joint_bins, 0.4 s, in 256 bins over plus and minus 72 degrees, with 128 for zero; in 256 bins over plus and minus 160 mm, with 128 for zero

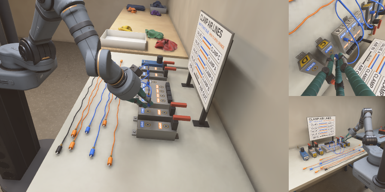R joints 29 8 32 107 46 59 -109, 641 -160 920, 52 45 -72, -29 89 35, 18. Torso joints 685. Base. Camera 602 -795 1362, 3 84 -54, 100 2 10

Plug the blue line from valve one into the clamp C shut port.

128 128 129 128 128 129 127 0 128 128 128 128
